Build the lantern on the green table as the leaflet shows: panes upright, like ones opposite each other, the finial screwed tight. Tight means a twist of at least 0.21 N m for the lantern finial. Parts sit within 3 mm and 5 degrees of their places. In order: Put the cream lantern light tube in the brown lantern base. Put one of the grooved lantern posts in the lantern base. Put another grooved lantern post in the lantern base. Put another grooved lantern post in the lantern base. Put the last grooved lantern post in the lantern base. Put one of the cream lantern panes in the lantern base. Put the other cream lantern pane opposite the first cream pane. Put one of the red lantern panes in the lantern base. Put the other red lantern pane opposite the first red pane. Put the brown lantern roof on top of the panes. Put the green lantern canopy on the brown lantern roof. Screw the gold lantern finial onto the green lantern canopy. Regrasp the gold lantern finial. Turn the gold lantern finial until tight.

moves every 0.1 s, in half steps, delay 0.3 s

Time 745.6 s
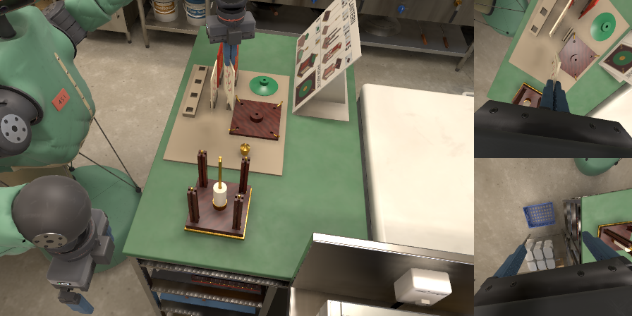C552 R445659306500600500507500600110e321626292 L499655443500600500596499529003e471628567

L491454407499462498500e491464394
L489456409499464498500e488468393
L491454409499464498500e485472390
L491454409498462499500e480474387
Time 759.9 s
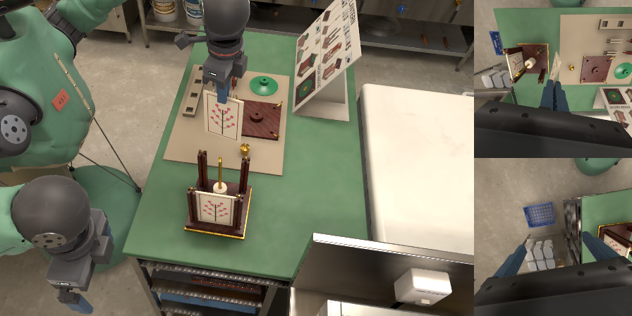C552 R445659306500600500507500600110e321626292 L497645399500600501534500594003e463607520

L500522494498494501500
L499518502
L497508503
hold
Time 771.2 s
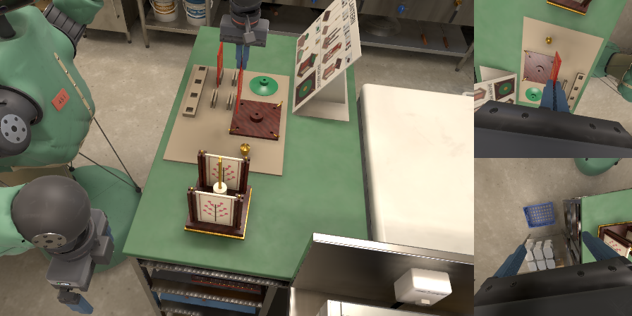C552 R445659306500600500507500600110e321626292 L508656440500600500401500514003e448592552

L500464398e511512384
L500464396e509518378
L500464396e506524375
L501464393e501530372
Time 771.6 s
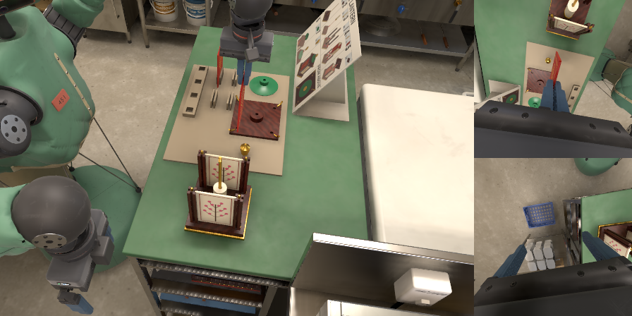C552 R445659306500600500507500600110e321626292 L508649417499600501401499515003e450591531

L500466398e498534371
L499470400499502498500e495540368
L499480406e495546372
L500514431e503548405
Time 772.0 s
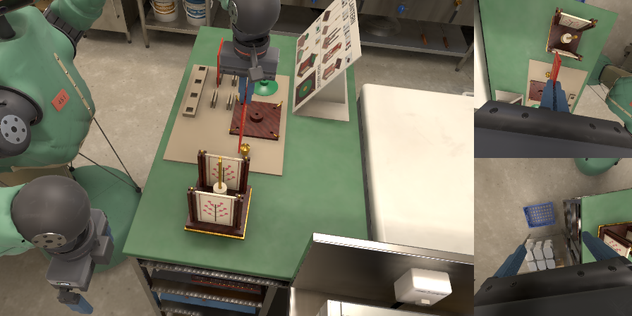C552 R445659306500600500507500600110e321626292 L509642395499600501401499515003e450594507

L499544461e510542445
L500548487e515532473
L498536501e513524481
L497520503
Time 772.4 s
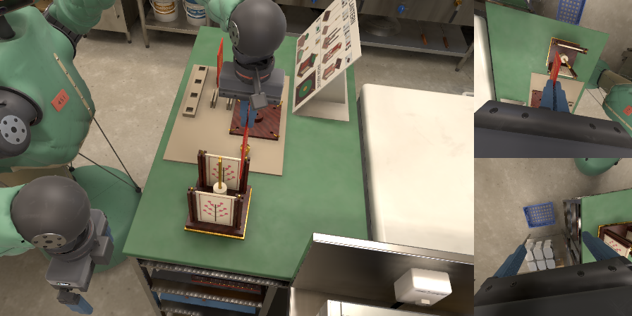C552 R445659306500600500507500600110e321626292 L509639375500600501401500516003e448600486

L496508501
hold
hold
hold
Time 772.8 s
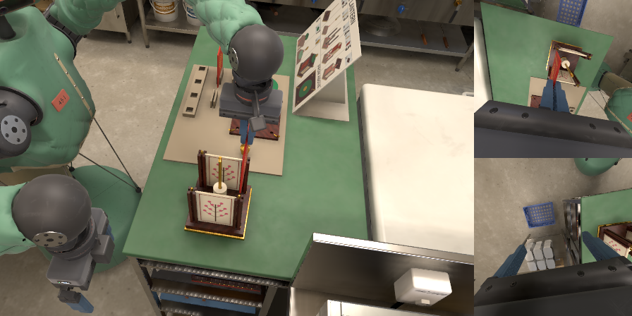C552 R445659306500600500507500600110e321626292 L509648373500600500401500515003e450603486

hold
hold
hold
hold
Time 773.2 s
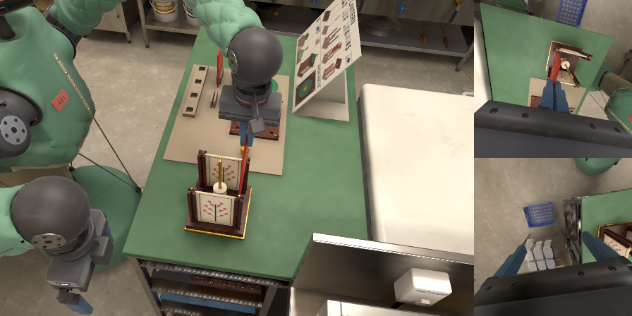C552 R445659306500600500507500600110e321626292 L509648372500600500401500516003e450603485

L495496504
hold
hold
hold
L499502504
